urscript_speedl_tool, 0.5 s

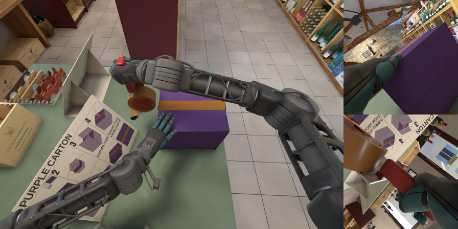R -167 347 428, -37 10 92, -86 33 -39, 0, tips 33 77 87, 21 98 125, 6 40 79, -7 21 70. L -35 574 236, 18 90 40, -38 44 -82, 30, tips 55 -104 74, 27 -144 97, 4 -154 102, -18 -145 97. Base. Head -25 58. Camera 754, 0 85 53, 100 0 0

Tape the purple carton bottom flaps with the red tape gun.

speedl(in_tool([-0.022, -0.032, -0.004, 0.04, 0.08, 0.06]), a=5) # right
rq_move(255) # right
set_thumb([0.000, 0.000, 0.000]) # right
set_index([0.000, 0.000, 0.000]) # right
set_middle([0.000, 0.000, 0.000]) # right
set_ring([0.000, 0.000, 0.000]) # right
speedl(in_tool([-0.011, -0.003, -0.030, 0.00, 0.03, -0.01]), a=5) # left
rq_move(194) # left
set_thumb([0.000, 0.000, 0.000]) # left
set_index([0.000, 0.005, 0.006]) # left
set_middle([0.000, 0.000, 0.000]) # left
set_ring([0.000, 0.000, 0.000]) # left
set_base([0.000, 0.000, 0.000])
set_head([0.00, 0.00])
